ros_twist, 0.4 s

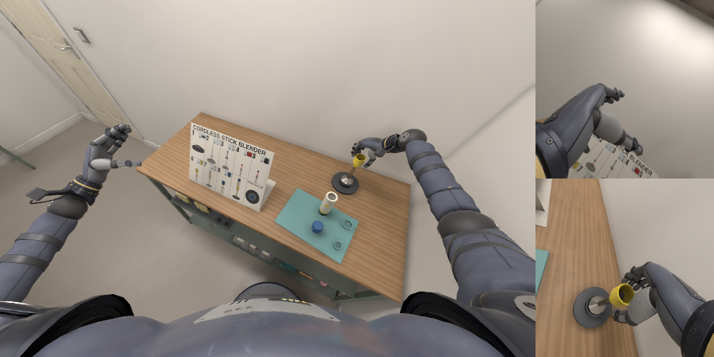R 648 -406 200, 1 0 -100, 90 44 1, 55, tips 15 12 124, 21 82 125, 4 81 126, -12 82 122, -28 84 109. L 502 385 436, 43 -90 6, -80 -41 -43, 96, tips 15 12 123, 21 -106 124, 4 -106 125, -13 -107 122, -28 -104 102. Camera 122 -1 809, 57 0 -82, -1 -100 0

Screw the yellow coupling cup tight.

right_twist: {linear: {x: -0.001, y: -0.002, z: 0.002}, angular: {x: 0.00, y: -0.01, z: 0.91}}
right_gripper: {position: 0.041}
right_thumb: {thumb_x: 0.002, thumb_y: 0.019, thumb_z: 0.001}
right_index: {index_x: 0.000, index_y: -0.020, index_z: 0.000}
right_middle: {middle_x: 0.000, middle_y: -0.021, middle_z: 0.000}
right_ring: {ring_x: 0.000, ring_y: -0.018, ring_z: 0.000}
right_little: {little_x: 0.000, little_y: -0.016, little_z: 0.000}
left_twist: {linear: {x: 0.000, y: 0.000, z: 0.000}, angular: {x: 0.00, y: 0.00, z: 0.00}}
left_gripper: {position: 0.096}
left_thumb: {thumb_x: 0.000, thumb_y: 0.000, thumb_z: 0.000}
left_index: {index_x: 0.000, index_y: 0.000, index_z: 0.000}
left_middle: {middle_x: 0.000, middle_y: 0.000, middle_z: 0.000}
left_ring: {ring_x: 0.000, ring_y: 0.000, ring_z: 0.000}
left_little: {little_x: 0.000, little_y: 0.000, little_z: 0.000}
